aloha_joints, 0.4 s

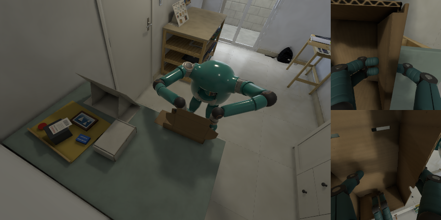R joints 109 49 -54 87 -72 96 69, 510 -32 885, -24 33 -91, -96 2 27, 100, tips 0 -59 145, 12 59 147, -12 58 146. L joints 149 58 -115 99 -63 64 151, 543 109 866, 7 -6 -100, -3 100 -6, 23, tips 0 19 129, 12 -21 130, -12 -21 130. Torso joints 328. Base. Camera 1229 69 1794, -61 -25 -75, -45 89 7
[2.602, 1.020, -2.011, 1.725, -1.102, 1.122, 2.627, 0.18, 0.000, 0.019, 0.129, 0.012, -0.021, 0.130, -0.012, -0.021, 0.130, 1.904, 0.852, -0.941, 1.512, -1.259, 1.668, 1.204, 0.80, 0.000, -0.059, 0.145, 0.012, 0.059, 0.147, -0.012, 0.058, 0.146, 0.328, 0.000, 0.000, 0.000]

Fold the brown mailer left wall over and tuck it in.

[2.598, 1.029, -2.014, 1.726, -1.105, 1.123, 2.619, 0.05, 0.000, 0.014, 0.126, 0.012, -0.013, 0.127, -0.012, -0.013, 0.127, 1.894, 0.835, -0.955, 1.484, -1.248, 1.682, 1.198, 0.77, 0.000, -0.058, 0.146, 0.012, 0.058, 0.147, -0.012, 0.056, 0.147, 0.327, 0.000, 0.000, 0.000]
